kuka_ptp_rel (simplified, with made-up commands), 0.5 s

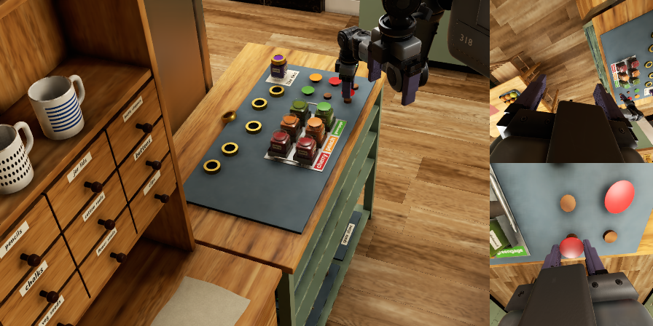R joints -3 6 104 75 -10 -81 -44, -59 -657 63, 0 0 -100, -76 -64 0, 45. L joints 152 1 -115 115 -38 45 -147, 316 -54 583, 0 0 -100, 0 -100 0, 94. Torso joints 695. Base. Camera 1048 714 1333, -33 -66 -67, -86 51 -8

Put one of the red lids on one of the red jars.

R: PTP_REL {A1 3.61, A2 -9.73, A3 -8.35, A4 20.24, A5 1.73, A6 -10.06, A7 6.65}
R: GRIP(35.4)
